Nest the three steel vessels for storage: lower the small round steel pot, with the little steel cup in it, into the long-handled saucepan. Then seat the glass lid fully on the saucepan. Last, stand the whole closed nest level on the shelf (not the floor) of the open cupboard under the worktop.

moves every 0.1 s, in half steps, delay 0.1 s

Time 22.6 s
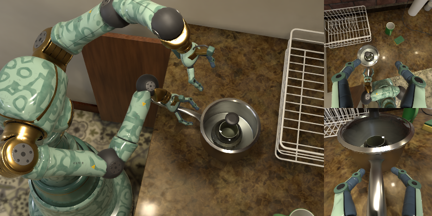C564 R519832405579552469463500407042t500473597i500526597e457829365 L522740387552581475456500410056t500534596i500467597e467744436

hold
Rt500505500i500495500
hold
Rt500505500i500495500
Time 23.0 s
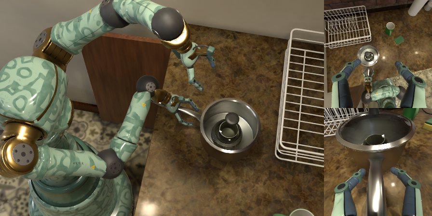C564 R519833405579552469463500407040t500474597i500525597e456829365 L522740387552581475456500410056t500534596i500467597e467744436

Rt500506500i500495500
Rt500506500i500495500
Rt500506500i500495500
Rt500506500i500495500
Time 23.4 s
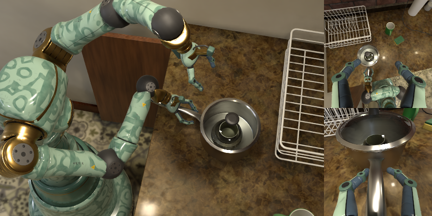C564 R519833405579552469463500407026t500482597i500519597e456829365 L522740387552581475456500410056t500534596i500467597e467744436

Rt500506500i500495500
Rt500506500i500495500
Rt500506500i500495500
Rt500501499i500495500
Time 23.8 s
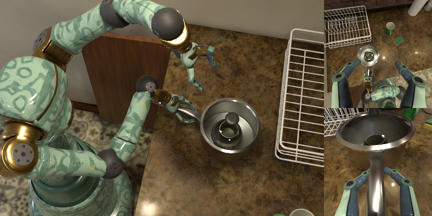C564 R519833405579552469463500407012t500489597i500513597e456829365 L522740387552581475456500410056t500534596i500467597e467744436

Rt500499499i500495500
Ri500495500
Ri500495500
Ri500495500
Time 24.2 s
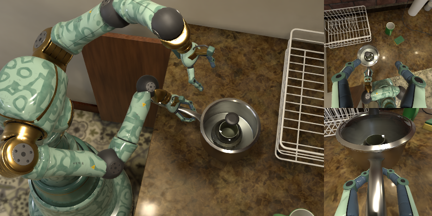C564 R519833405579552469463500407007t500489596i500507597e456829365 L522740387552581475456500410056t500534596i500467597e467744436

Rt500501500
Rt500514494i500482489
Rt500521488i500474479
Rt500515492i500481486
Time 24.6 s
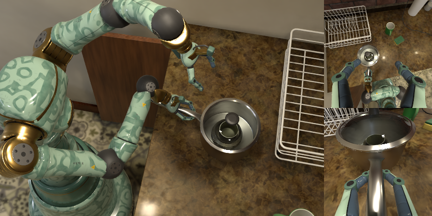C564 R519833405579553469463500407000t500493595i500500595e456829365 L522740387552581475456500410056t500534596i500467597e467744436

Rt500513493i500483488
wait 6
R497494500499500498500
R496492498498500494500e495504504
R494492499497500490500e491510505
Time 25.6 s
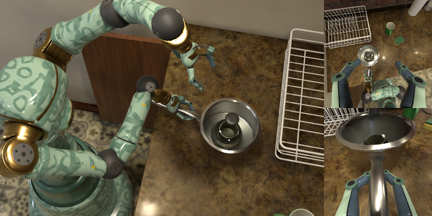C564 R519833405579552468463500407000t500494595i500499594e456829365 L522740387552581475456500410056t500534596i500467597e467744437

R493490501496500485500e493510504
R490480500494500487500e498504501
R487472500494500487500e497504505
R484464503496500488500t500516491i500478483e495504509
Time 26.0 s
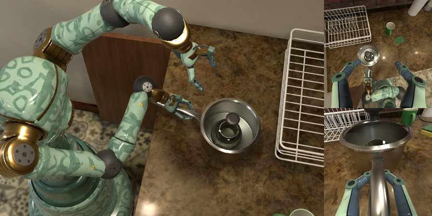C564 R519831405583544467463500407000t500494595i500500595e455831366 L522740387552581475456500410056t500534596i500467597e467744437

R481462502497500490500t500518488i500475477e498500507
R483468501t500521485i500472472
R487472500t500523483i500470468
R493482501t500524480i500468463
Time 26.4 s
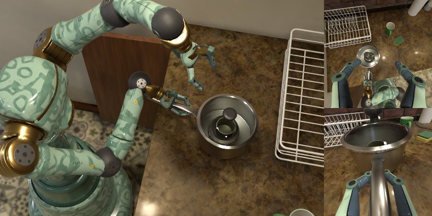C564 R516826405585541466463500407000t500495595i500500595e454832367 L522740387552581474456500410056t500534596i500467597e467744437

R496490501t500525479i500468460
Ri500467459
hold
hold
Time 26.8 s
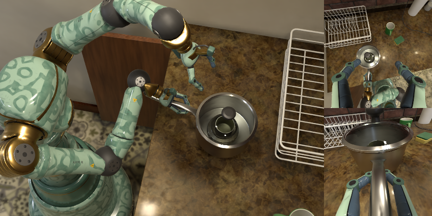C564 R515823406585541466463500407000t500496594i500501595e454831368 L522740387552581474456500410056t500534596i500467597e467744437

hold
R496496498496500493500
hold
hold
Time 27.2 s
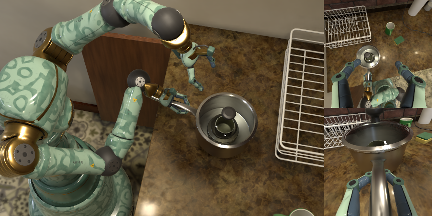C564 R515823406585541466463500407000t500496594i500501595e454831368 L522740387552581475456500410056t500534596i500467597e467744437

R496494498498500491500
hold
hold
R496494501496496493500
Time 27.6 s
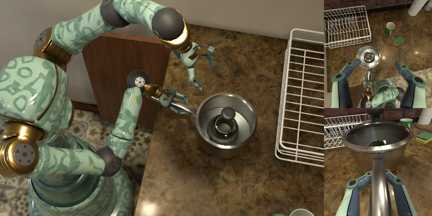C564 R515823406585540466463500407000t500496594i500501595e454831368 L522740387552581475456500410056t500534596i500467597e467744437

R494494502496492493500
R492494506498486494500i500467458
R490494510498480494500t500523480
R487494513498474491500i500467457
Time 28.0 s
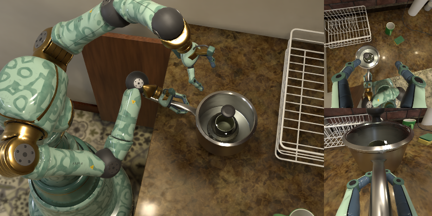C564 R515824407587540471469500405000t500497594i500501595e454832366 L522740387552581474456500410056t500534596i500467597e467744437

R484496515496468493500t500523481
R480494516496464493500
R478494518499464493500e498508466
R476494517499464493500e498506466
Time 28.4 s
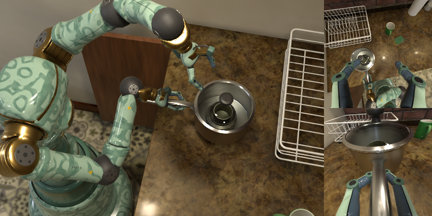C564 R512824411591540492492499400000t500497594i500501595e452835362 L522740387552581474456500410056t500534596i500467597e467744437

R471494518498464494500e495506465
R468494518499464493500e493506467
R466496518499464493500e493506467
R463496518499464493500e492504465
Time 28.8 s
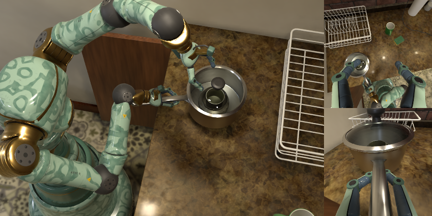C564 R507824415590540517519499402000t500497594i500501595e452836355 L522740387552581474456500410056t500534596i500467597e467744437

R460494514501464494500t500523482e492502465
R457494514501464494500i500467456e494502464
R455496514502464493500e494502464
R450494512502464493500
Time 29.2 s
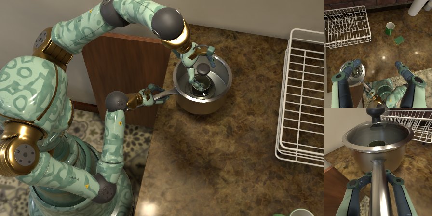C564 R498824420582541540545498411000t500497594i500501595e451836348 L522740387552581475456500410056t500534596i500467597e467744437

R448494509502464493500t500523481
R447496507503464495500
R445496506503464495500
R441494504503464495500
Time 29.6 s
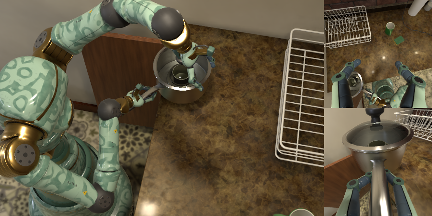C564 R487824422568541561567497426000t500496594i500501595e449836341 L522740387552581474456500410056t500534596i500467597e467744437

R439494501505462496500e494488458
R438496499503462497500e493486457
R438496497503464497500e490488459
R439502495505468496500e486492460
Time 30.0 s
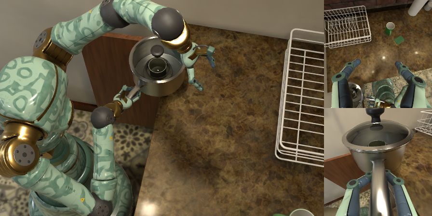C564 R474825423548542577585497448000t500496594i500501595e449833334 L522740387552581475456500410056t500534596i500467597e467744437

R445514496505470496500e482498463
R458530496506476498500e475506466
R468548495506484498500e465514469
R482564497506490498500e458522475
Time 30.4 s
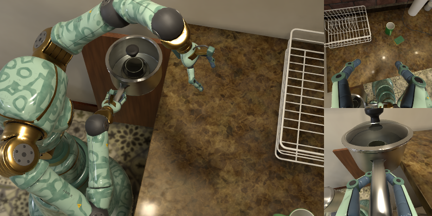C564 R463829423530543585595497468000t500496594i500501595e446832327 L522740387552581475456500410056t500534596i500467597e467744437

R492574499e458526483
R496570498e463524486
R497558497i500467455e471518490
R497538500t500523482
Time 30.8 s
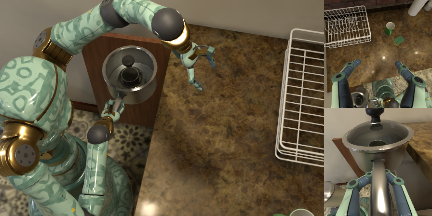C564 R461845422526543586596497472000t500496594i500501595e439837324 L522740387552581475456500410056t500534596i500467597e467744437

R497522500
R497506500
hold
hold
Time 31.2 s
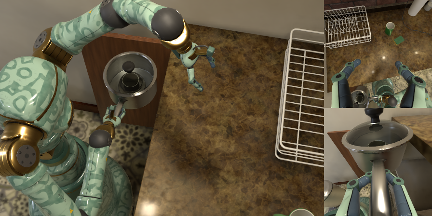C564 R461852422526543586596497472000t500496594i500501595e436839324 L522740387552581475456500410056t500534596i500467597e467744436

hold
R497496500 L497502500
R497502500e490512498 L497508500e502508496
R497512500e484528500 L497516500e503518495
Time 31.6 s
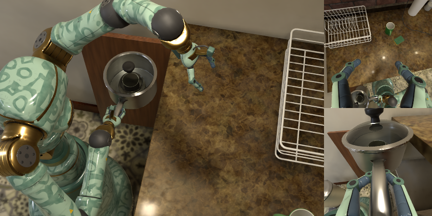C564 R461852422526543586596497472000t500496594i500501595e436839324 L522741387552581475456500410056t500534596i500467597e467744436

R497520500e483540501 L497524500e505528493
R499526498e483548501 L497532500500500503500e506536495
R497532500509500498500e483552501 L497538500e509544498
R497540500512500498500e481554502 L497546500500500500500e512548505
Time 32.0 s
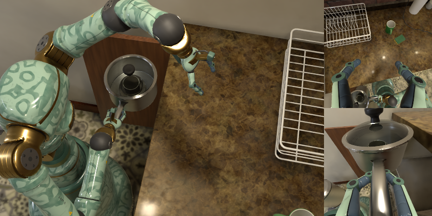C564 R461858422526543586596497472000t500496594i500501595e433847325 L522746387551582474456500410056t500534596i500467597e468750437

R497546500e481556502 L496550501e513550510
R497542500509500498500e487554503 L496548501e511548504
R497538500509500498500e491552502 L497544500e508548501
R497536500e493552504 L496542498e509546498
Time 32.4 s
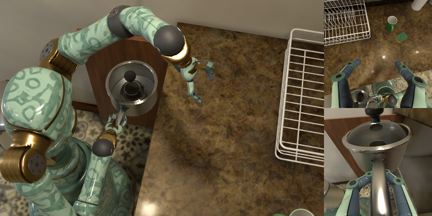C564 R461868422526541587596498472000t500496594i500501595e430860326 L522757387551582474456499410056t500534596i500467597e470760439

R497540500e493552504 L496544498e510548500
R497538500i500467454e493552504 L497544500e510548500
R497538500e493552504 L497542500e510546500
R496538498509500498500e493550504 L497542500e510546500
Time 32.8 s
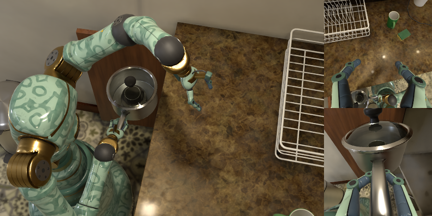C564 R461878422526540588596498472000t500496594i500501595e428871326 L522767387551582475456499410056t500534596i500467597e472770439

R496536498e494550502 L497540500e509546498
R497536500e495550504 L497540500e509546498
R497538500e495550507 L497542500e510546500
R497540500e494550505 L496544501e511548501
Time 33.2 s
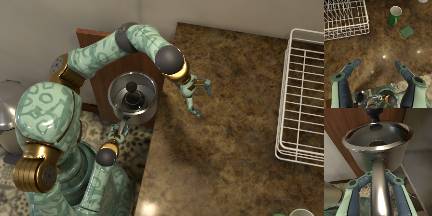C564 R461887422526540588596499472000t500496594i500501595e427883327 L522777387551582474456499410056t500534596i500467597e474780440

R497538500e495550504 L494544499e511548501
R497538500e495550504 L497544500e512548498
R497538500e494550505 L497542500e512548498
R497540500e494550505 L497544500e513548500
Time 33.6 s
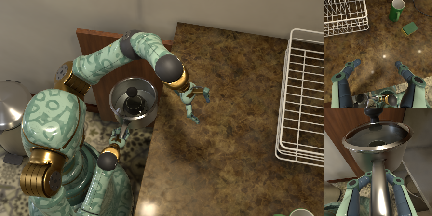C564 R461896422526540588596499472000t500496594i500501595e425895328 L522785387551582475456500410056t500534596i500467597e476790441

R497536500e494550505 L497542500e510546500
R496536498e494550505 L497542500e512546498
R496538498e494550505 L496542498e512548498
R497540500e495550507 L496542498e513548500
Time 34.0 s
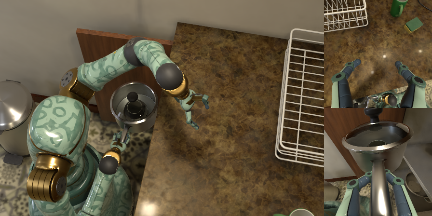C564 R461906422526540588596499472000t500496594i500501595e424907330 L522795387551582474456499410056t500534596i500467597e478801442

R497540500e494550508 L496542501e514548501
R497540500t500523482e491550508 L496544501e514550501
R497536500e494550508 L497542500e513548500
R497528500e495550509 L496532498e511544494
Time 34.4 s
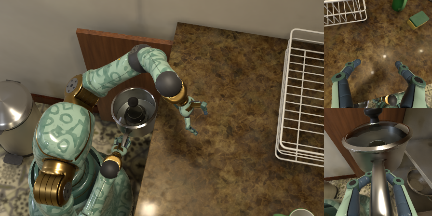C564 R461917422526540588596499472000t500496594i500501595e421918331 L522806387551582474456500410056t500534596i500467597e480811442

R497522500e496544511 L494524499e506536492
R497512500e495530509 L494516499e509526498
R497504500e492512506 L494506499e506514498
R497498500507500496500e491500502
